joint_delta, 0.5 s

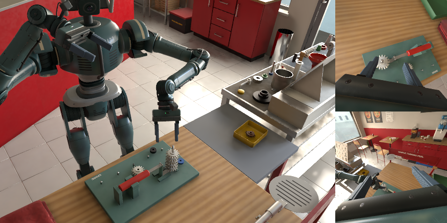R joints 90 40 -35 120 -103 82 26, 438 -87 587, 69 62 -37, 70 -70 14, 110. L joints 75 47 -84 114 -127 65 49, 519 129 195, 53 -23 -82, -38 -92 1, 67. Torso joints 451. Base. Camera 1228 -327 977, -67 43 -61, 50 86 5

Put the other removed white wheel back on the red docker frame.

R500500499501499500501500 L424330437457336526640500 B500500500
